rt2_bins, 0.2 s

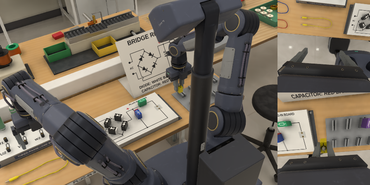R 416 -250 111, 0 0 -100, 0 -100 0, 19. L 287 392 290, 0 0 -100, 0 -100 0, 110. Base. Camera -460 377 1015, 68 -33 -65, -49 -87 -8

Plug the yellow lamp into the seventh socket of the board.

0 134 164 128 128 128 128 255 128 128 128 128 128 128 0 128 128 128
